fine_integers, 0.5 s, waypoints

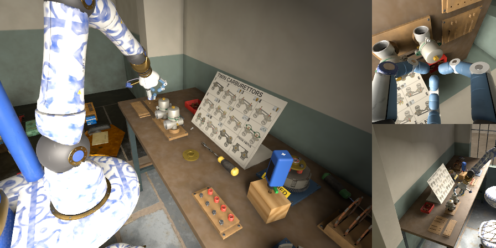R 451 363 1035, 42 38 -82, 55 61 57, 18, tips 0 -17 132, 14 9 132, -14 8 133. Base. Camera 118 -483 1410, 44 73 -52, 86 -50 2
45116,36251,103539,10202,25736,7802,1760,0,-1695,13203,1415,906,13232,-1433,848,13256,0,0,0

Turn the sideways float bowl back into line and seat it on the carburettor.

48706,38510,103928,15483,27111,896,1751,0,-1690,13203,1428,977,13223,-1428,840,13258,2,8,0
